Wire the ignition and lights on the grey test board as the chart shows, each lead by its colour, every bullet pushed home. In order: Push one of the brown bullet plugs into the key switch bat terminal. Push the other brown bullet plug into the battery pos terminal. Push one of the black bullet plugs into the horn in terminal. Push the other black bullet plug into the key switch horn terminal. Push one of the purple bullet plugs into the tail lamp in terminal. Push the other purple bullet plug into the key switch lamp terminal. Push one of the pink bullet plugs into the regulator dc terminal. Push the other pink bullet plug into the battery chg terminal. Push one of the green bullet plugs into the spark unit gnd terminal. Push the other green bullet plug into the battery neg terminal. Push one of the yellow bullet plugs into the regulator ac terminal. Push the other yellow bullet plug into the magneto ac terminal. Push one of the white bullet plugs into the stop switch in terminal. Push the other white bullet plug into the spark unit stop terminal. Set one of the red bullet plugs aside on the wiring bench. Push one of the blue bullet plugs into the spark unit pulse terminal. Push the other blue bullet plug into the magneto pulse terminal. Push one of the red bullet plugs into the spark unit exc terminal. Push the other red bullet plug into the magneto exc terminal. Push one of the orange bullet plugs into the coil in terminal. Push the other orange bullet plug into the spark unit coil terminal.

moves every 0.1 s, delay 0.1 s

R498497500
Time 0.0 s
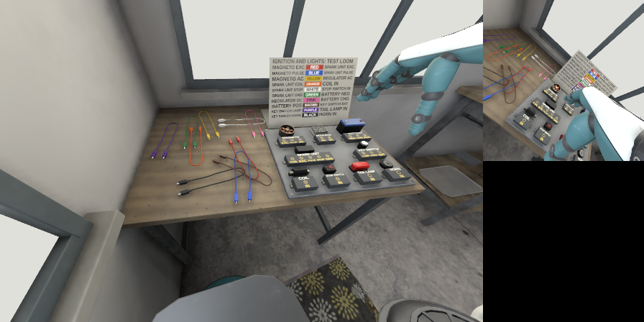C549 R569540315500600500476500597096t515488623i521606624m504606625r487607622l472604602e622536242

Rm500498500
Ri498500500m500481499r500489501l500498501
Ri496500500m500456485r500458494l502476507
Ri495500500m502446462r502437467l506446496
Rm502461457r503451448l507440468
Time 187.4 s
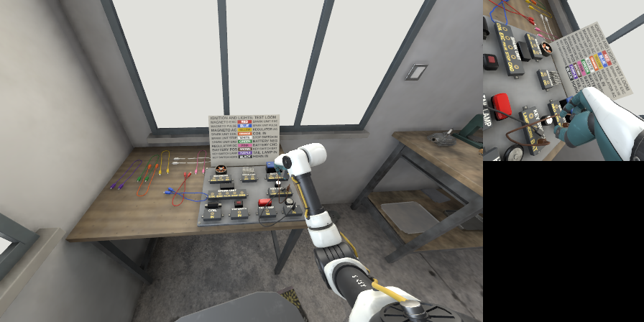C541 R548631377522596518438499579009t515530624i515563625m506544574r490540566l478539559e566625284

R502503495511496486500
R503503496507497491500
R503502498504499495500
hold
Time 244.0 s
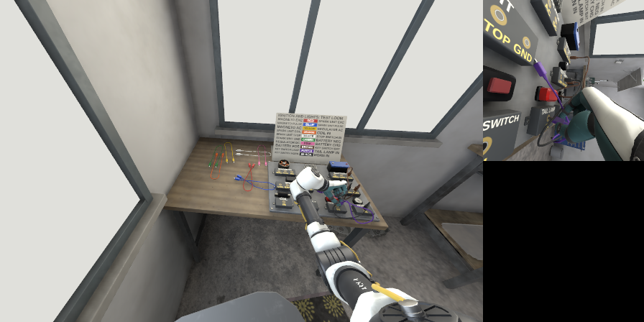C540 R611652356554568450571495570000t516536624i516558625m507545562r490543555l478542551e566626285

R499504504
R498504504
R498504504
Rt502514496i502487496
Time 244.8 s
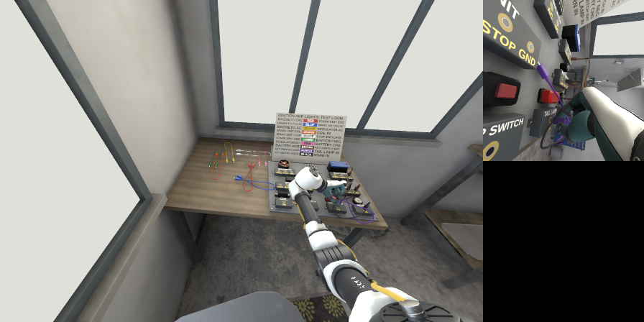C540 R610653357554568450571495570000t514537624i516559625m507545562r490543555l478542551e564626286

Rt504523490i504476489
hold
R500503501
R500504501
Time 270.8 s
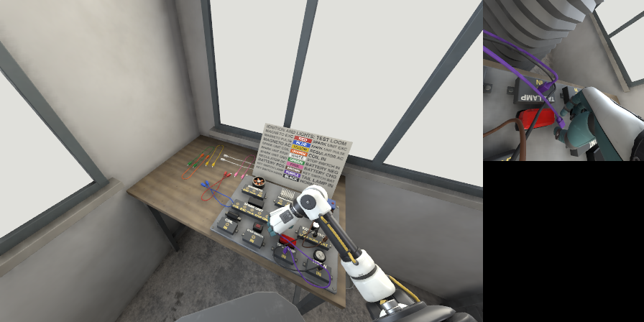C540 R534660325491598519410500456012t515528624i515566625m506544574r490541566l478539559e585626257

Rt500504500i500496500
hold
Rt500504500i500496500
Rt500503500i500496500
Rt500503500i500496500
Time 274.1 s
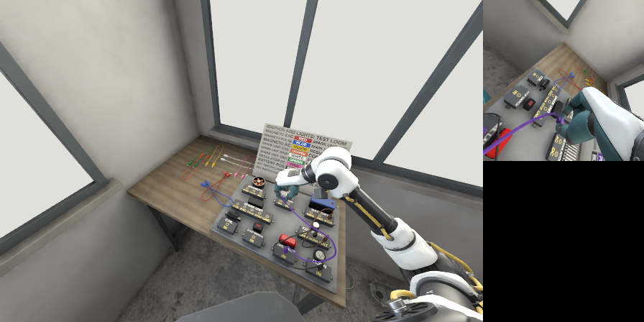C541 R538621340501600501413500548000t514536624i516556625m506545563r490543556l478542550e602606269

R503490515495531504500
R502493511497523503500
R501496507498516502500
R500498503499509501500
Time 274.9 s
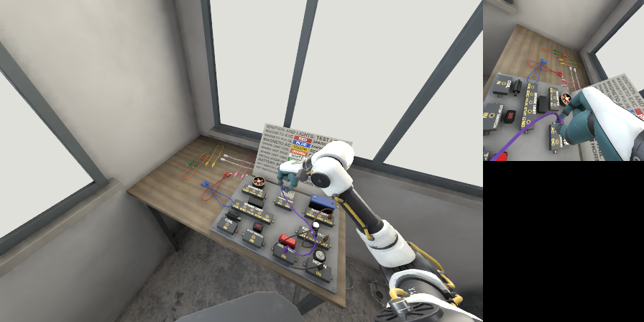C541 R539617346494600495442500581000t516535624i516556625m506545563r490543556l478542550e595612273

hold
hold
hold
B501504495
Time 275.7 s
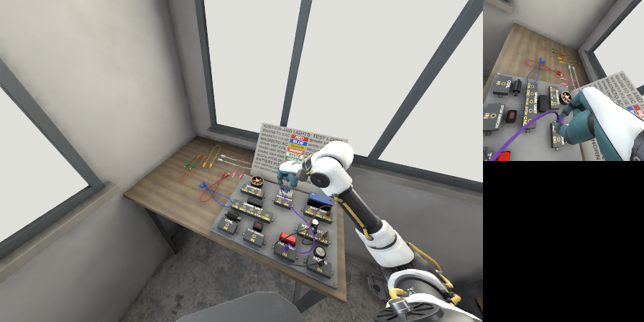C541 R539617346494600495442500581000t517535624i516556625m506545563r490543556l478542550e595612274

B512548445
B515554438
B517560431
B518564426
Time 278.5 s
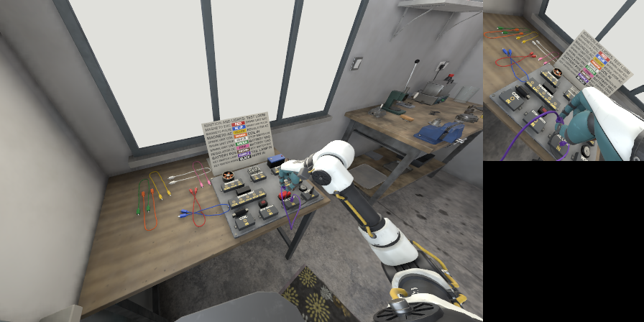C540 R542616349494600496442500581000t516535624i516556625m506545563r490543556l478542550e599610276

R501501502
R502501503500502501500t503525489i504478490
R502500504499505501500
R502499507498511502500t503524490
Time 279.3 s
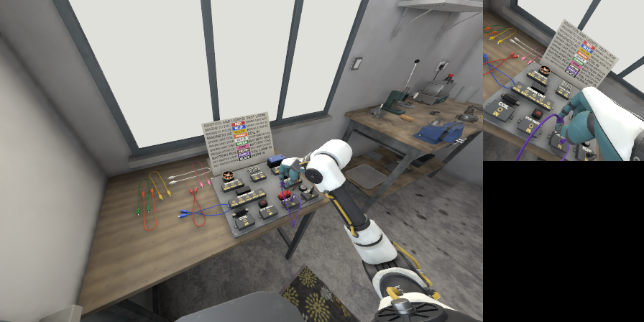C540 R542615353488599496466500594000t513537623i518557625m506545563r490543556l478542550e591616278

R505499520498537507500
R506500519499538507500
R506502519500539507500
R506504519502539507500
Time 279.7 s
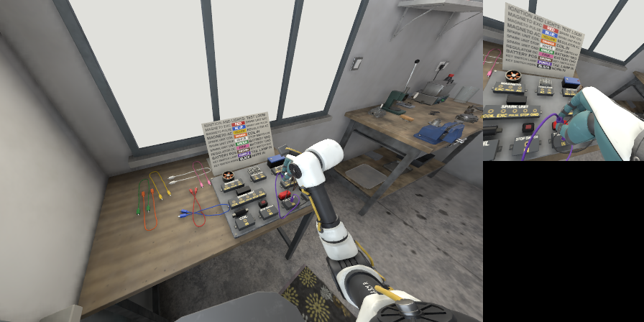C540 R543614361477597503515500599000t514536623i518557625m506545563r490543556l478542550e573625283

R506505518503539507500
R506507518504540506500
R506508519505540505500
R504511519506540505500
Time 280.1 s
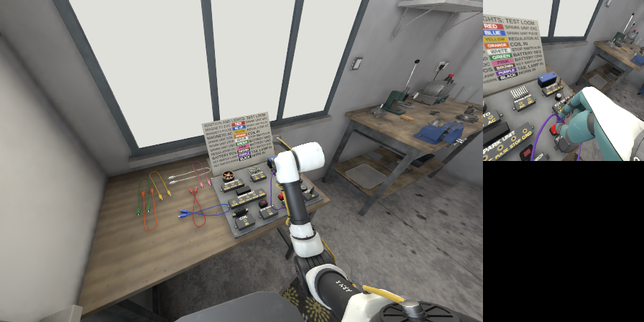C540 R545616368473594521563501577000t514536623i518557625m506545563r490543556l478542550e552630285

R504512519506540504500t507523491i502478490
R503515519507539503500
R503516520507539502500
R502519519507538501500
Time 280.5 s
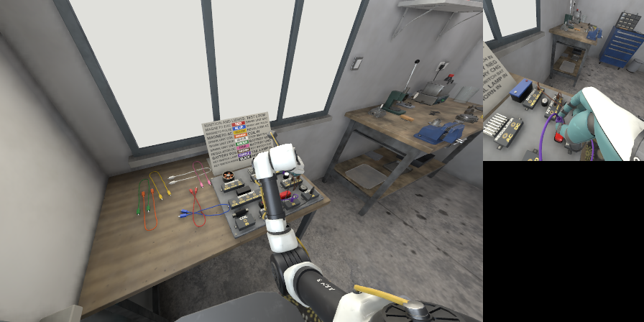C540 R547620375485590541594500534000t515537624i519557626m506545563r490543556l478542550e536629287

R502520519508537501500
R501523518508535500500
R502526518507534499500t507522491
R502528517506531498500
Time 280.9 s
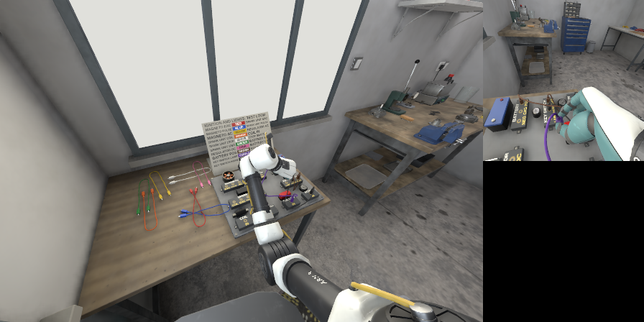C540 R548628382508585552599500485000t515537624i519557626m506545563r490543556l478542550e527624291

R503530516505528498500
R505530514505522499500
R508530513504518499500
R512528511502512499500
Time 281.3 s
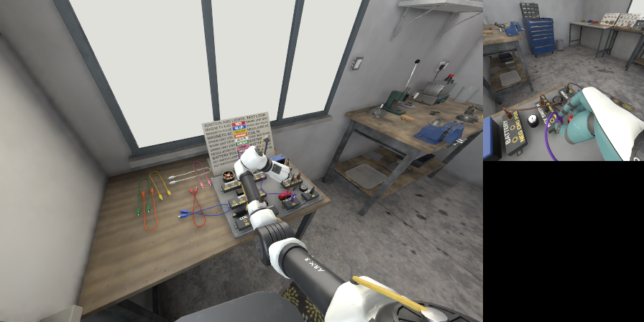C540 R550639388529581551587500451000t516537624i519557626m506545563r490543556l478542550e525617299

R515524510501508500500t507522490
R518519508
R517515508500501500500
R516511507
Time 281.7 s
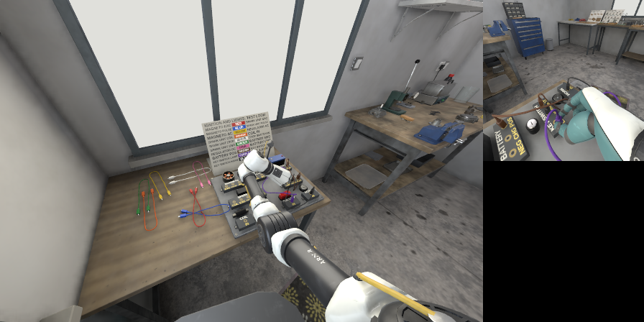C540 R556647391534580549582500443000t519537623i519557626m506545563r490543556l478542550e527612304

R513507507
R509505505
R507503504t498522492i502476489
R504503503
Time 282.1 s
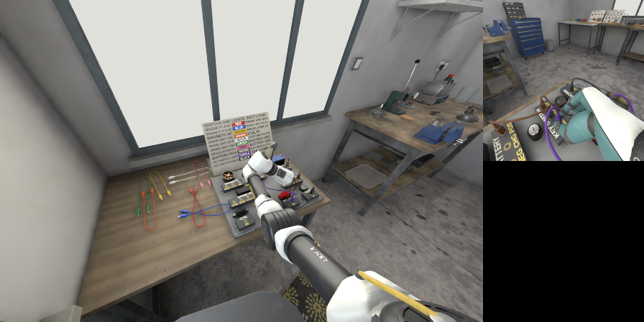C540 R561649392535580549582500443000t520537623i519558626m506545563r490543556l478542550e530611306

R502502503
hold
hold
hold
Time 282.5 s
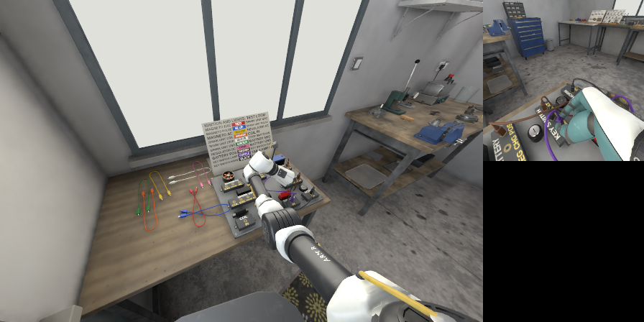C540 R561649392535580549582500443000t515536624i516557625m506545563r490543556l478542550e530611306

hold
hold
R501502503
R501503504
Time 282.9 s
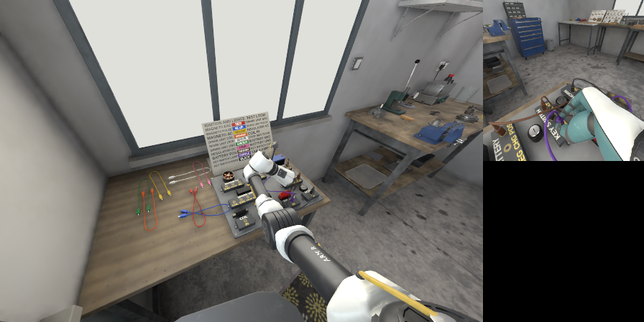C540 R561649392535580549582500443000t515536624i516557625m506545563r490543556l478542550e530611306

R502502504
hold
R501501503
hold
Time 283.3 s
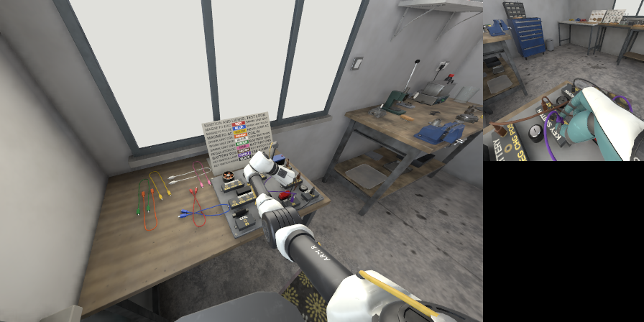C540 R562650393535580549582500443000t515536624i516557625m506545563r490543556l478542550e530610307

R500502503
R500504503
R500506503
R500507503
R500508504
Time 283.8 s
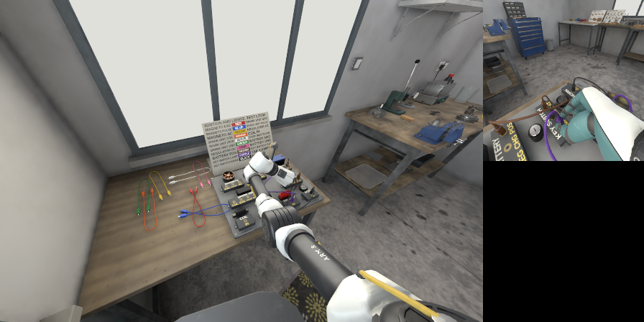C540 R562651393535580549582500443000t515536624i516557625m506545563r490543556l478542550e530610307

R500507503
R500506503
hold
hold
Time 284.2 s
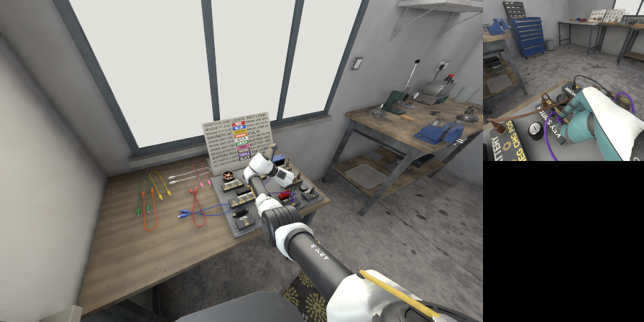C540 R562652393535580549582500443000t515536624i516557625m506545563r490543556l478542550e530609308

hold
R500504501
R499504501500500501500
R499505500t503522491
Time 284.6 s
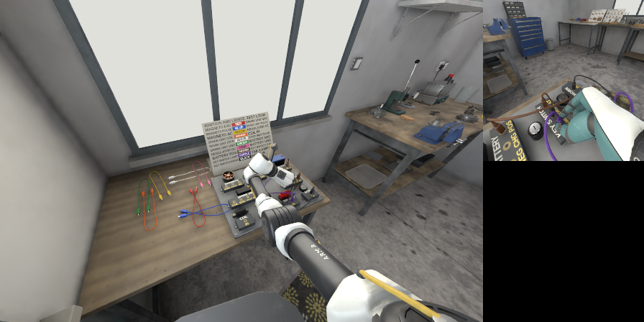C540 R562653393535580550582500443000t515536624i516557625m506545563r490543556l478542550e530609308

R498506499i504477490
hold
R499506500t503521492
R500506501
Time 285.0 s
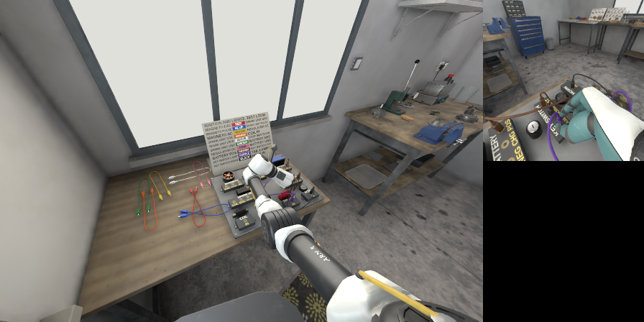C540 R561653393534580550582501443000t515536624i518557626m506545563r490543556l478542550e530610307

hold
hold
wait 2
R501507501t503527488i502472486
R501508501t504529487i503471485
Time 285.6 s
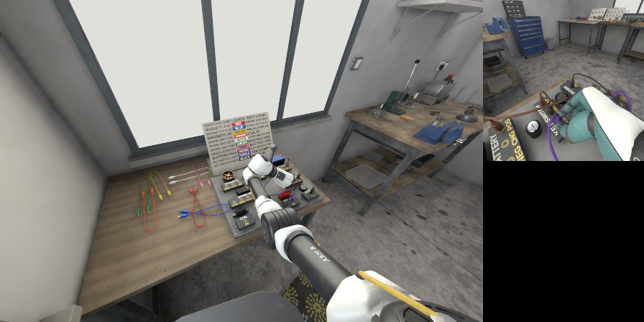C540 R561653393534580550582501443000t515536624i519557626m506545563r490543556l478542550e530610307

R500509501i503470485
R500510501
R500510501
hold
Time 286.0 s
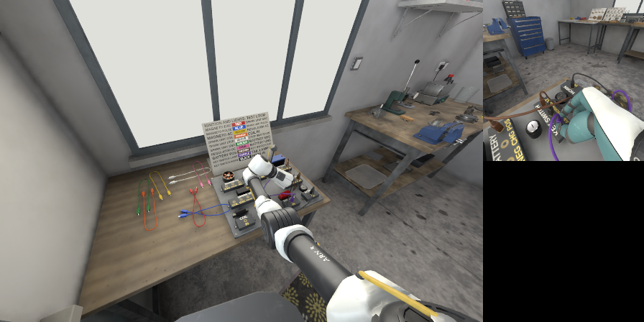C540 R561653393534579550582501443000t514536624i517556626m506545563r490543556l478542550e529610307

hold
R500508501t504527488i504472486
R500507501t504525490i504474488
R500506502t503524491i503475489
R501505502t503523491i503476489
hold
Ri502477490
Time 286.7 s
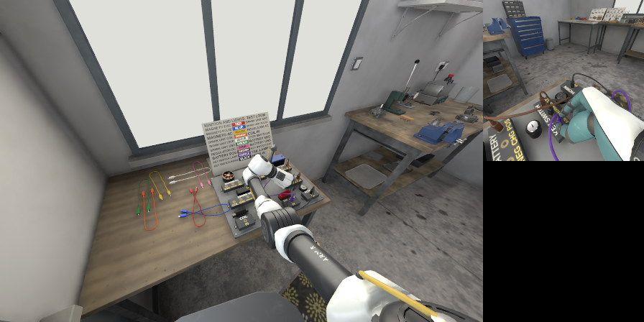C540 R561653393534579550582501443000t514536624i518556626m506545563r490543556l478542550e529610307

Rt503522492
R501504501
Ri502478490
hold
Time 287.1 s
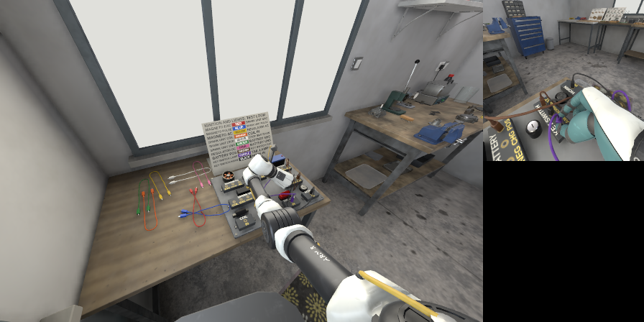C540 R561653393534580550582501443000t514536624i518556626m506545563r490543556l478542550e530610307

Rt503522492
hold
R501502502500500500500
hold
hold
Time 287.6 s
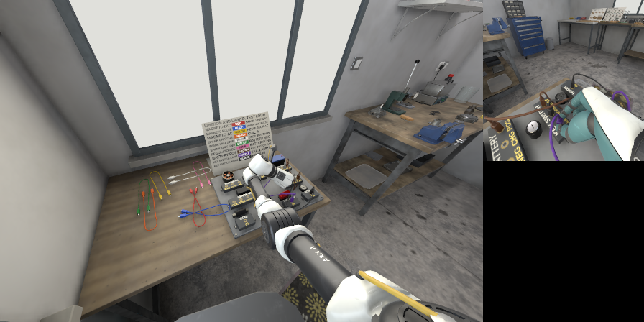C540 R561653393534579550582501443000t513535625i516556626m506545563r490543556l478542550e530611306

R500502502
R501502502
hold
hold
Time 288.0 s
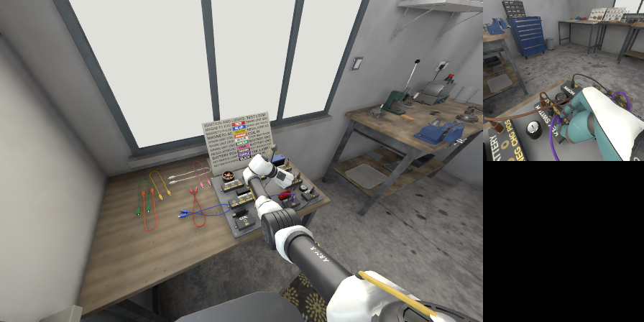C540 R561653392534579550582501443000t513535625i516556626m506545563r490543556l478542550e530611306

hold
R500502502t504522492i504479491l500500501
R500504502t503515495i502487495m500500502r500499502l501499502
R499505502499500500500t502503498i500499498m500499505r500499504l501498505
Rt502496500i499507500m500499506r500498508l501497506
R500505502t502495500i499507500r500498507l501499506
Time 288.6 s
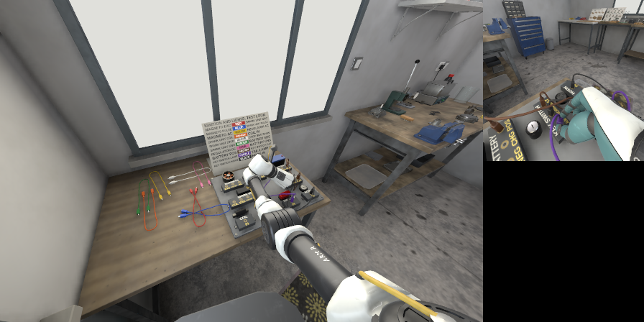C540 R561653392534580550582500443002t514535624i516558625m506544567r490542559l478540554e530611306

Rt501495500i499506500m500500502
Rt500498500m500500502r500500502l500500502
Ri500501500m500500502r500500502
Rm500500502r500500501
R500500502i500499500m500500502
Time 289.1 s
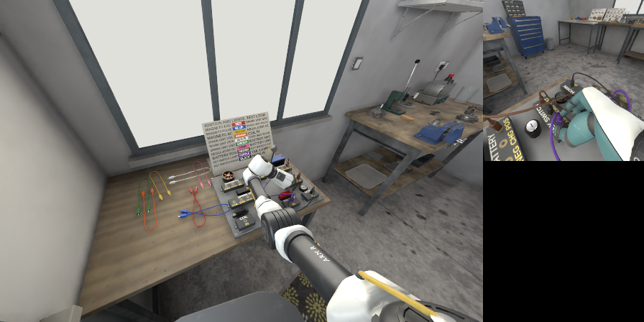C540 R561654392534580550582500443009t515530624i515564625m506544571r490540566l478539559e530610306

R500499502m500500502
R501495502m500500502
R501492503
R502489503
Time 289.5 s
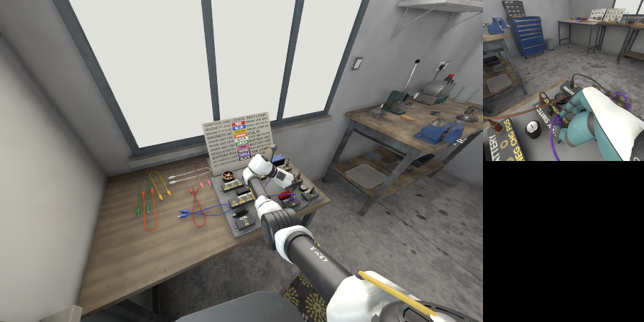C540 R561652392534580550582500443009t515530624i515563625m507544574r490540566l478539559e530611306

R501489503
hold
hold
R500501503
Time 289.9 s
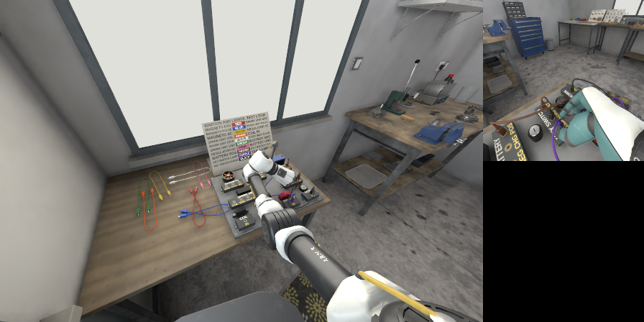C540 R561649392534580550582500443009t515530624i515563625m507544574r490540566l478539559e530611306

hold
hold
R501502502
hold
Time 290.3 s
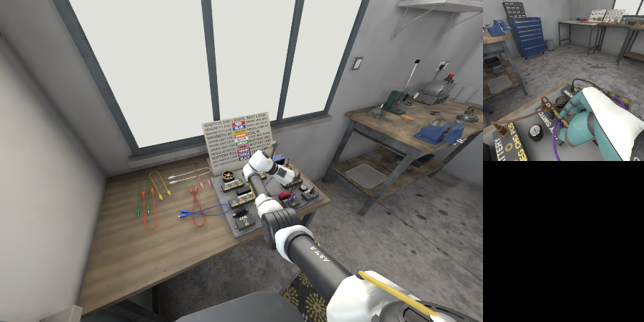C540 R561648393534580550582500443009t515530624i515563625m507544574r490540566l478539559e530611306

Rt500502500i500498500
R501502502t500505500i500496500
R501503502i500496500
R501504502t500504500i501495500
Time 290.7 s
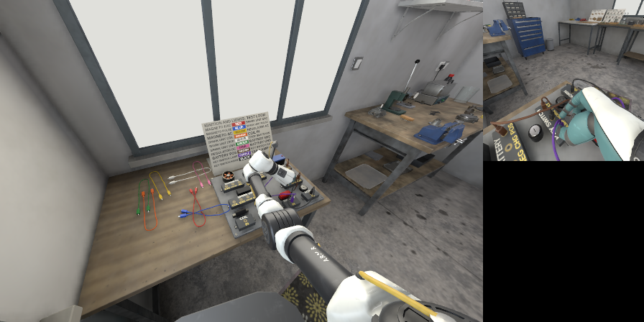C540 R561648392534580550582500443004t515533624i515561625m507544574r490540566l478539559e530611306

R501504502t501507498i501493498
R501504502t502522492i504479491m500500498r500500497l501501498
R501505502t504531485i506471484m500500497
R500506502t503527487i504474486m500500497r500500497l501500497
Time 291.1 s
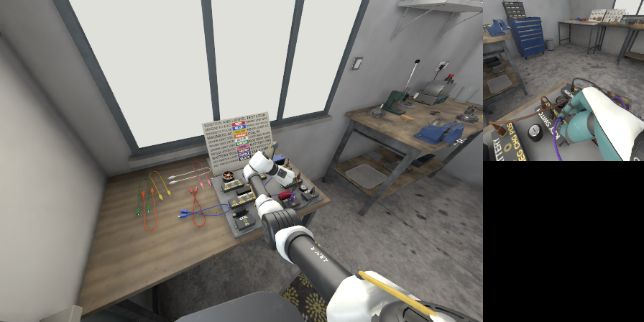C540 R561649392534580550582500443000t516539623i518554624m507544573r490540564l479540558e530611306

R500508501m500500497r500500497l500500498
R499511501t504523489i504476488m500500497l500500498
R499513501t503521491i504478489m500500497r500500497l500500498
R499516501t502518492i503480490m500500497l501501498
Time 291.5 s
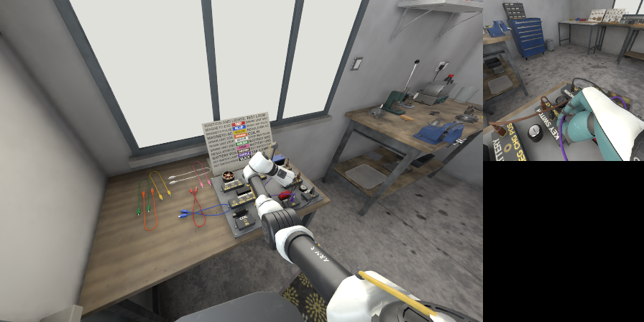C540 R561650393535579550582500443000t516543622i517553624m507544569r490540561l479540555e530611307

R499518500t502515494i503483492m500500497r500501497l501501498
R498521500t501511496i502486494m500500497l500501498
R498523500t500507498i501490496m500500497r500501498l500500498
R498524500t499505499i501493498r500501498l500501498
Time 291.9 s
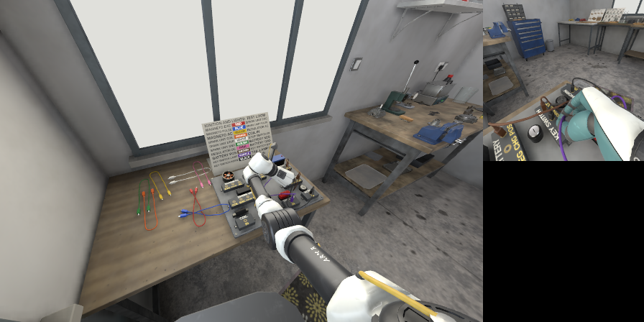C540 R561650393536578551582500442000t518543622i517551623m507544565r490541558l479541552e530611307

Rt498506498m500501498
R497522501r499501499l500501499
Rt498507498i500498500r499501499
Rt498506498i499500500r500502499
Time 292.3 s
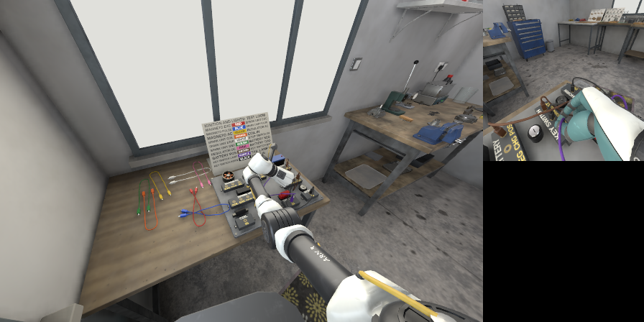C540 R561650394536578551582500442000t518539624i518549623m507545563r490542556l478542551e530610308

Rt498505498i499501501m500500501r500501500
Rt498503499i499503502m500500502r500500501l500499501
Rt498504499m500499503r500499502l501499502
R498521498t498504499i499505502r500499502l501499502
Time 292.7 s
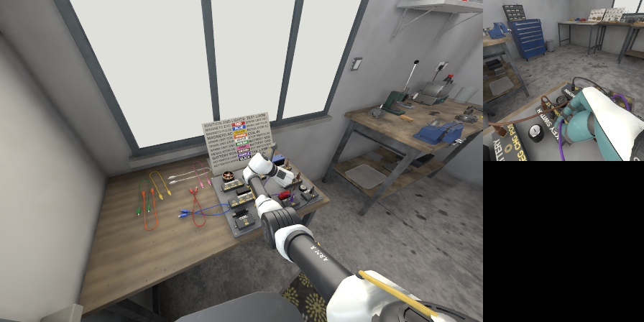C540 R561651394536578552582500442000t517537624i518546622m507545564r490543556l478541551e530610308

R499521499t498504499i498506502m500499502r500499502l501499502
Rt498504499i498507503m500500503r500499503l500499502
R499520499t498504499l500499502
R499520498t498504499i498508503m500500503r500500503l500500502
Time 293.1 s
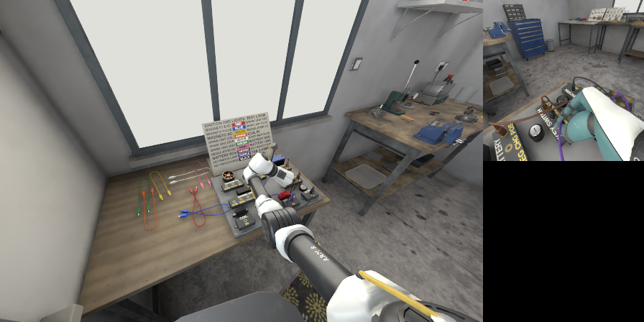C540 R562651394536578552582501443000t517535625i518546622m507544567r490541560l478540554e530610308

R499520497l501500502
R498520497t498504499m500500502r500500502l501500502
R497519498i498509504m500500502
R497519499r500499501l500500501
